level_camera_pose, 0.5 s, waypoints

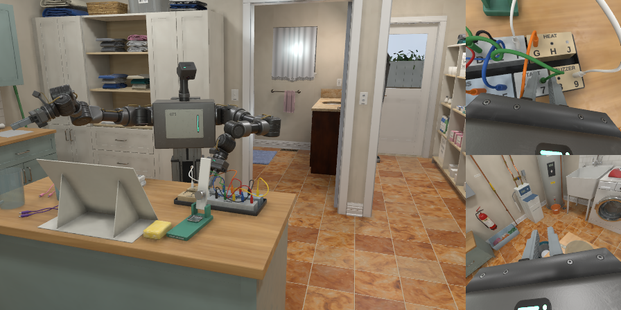R -881 262 1485, -78 35 -53, -56 0 83, 18. L -116 557 1633, -39 80 -45, -75 1 66, 22. Base. Camera 631, 0 25 97, 100 0 0
R280566621422535447444500583018 L471639658461580455425501566022 B500500500

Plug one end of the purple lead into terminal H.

L477592665461580455425501566022
